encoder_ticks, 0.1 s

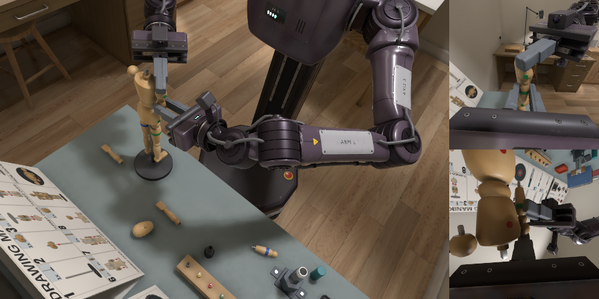R joints 110 66 -114 128 -5 -15 -83, 548 -54 349, 70 68 -23, -69 72 0, 0. L joints 65 34 -57 85 -53 33 49, 546 -51 293, -7 -97 -25, -100 7 -1, 17. Torso joints 721. Base. Camera 887 284 827, -52 -26 -81, -60 79 13
3302,2798,752,3505,1989,1872,1101,0,2786,2431,1402,3011,1445,2426,2610,17,721,0,0,2048

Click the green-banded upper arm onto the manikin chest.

3304,2798,752,3505,1986,1873,1103,1,2783,2432,1401,3010,1445,2426,2610,33,721,0,0,2048
